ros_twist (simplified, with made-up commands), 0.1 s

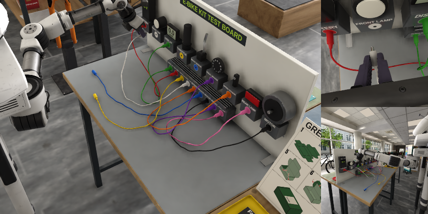R 845 317 191, 49 5 -87, 12 -99 1, 12. Base. Camera 141 -952 1036, 40 63 -67, 84 -54 0

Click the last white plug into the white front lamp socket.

twist: {linear: {x: 0.035, y: -0.013, z: -0.052}, angular: {x: -0.03, y: 0.04, z: -0.30}}
gripper: {position: 0.000}
cmd_vel: {linear: {x: 0.000, y: 0.000}, angular: {z: 0.00}}
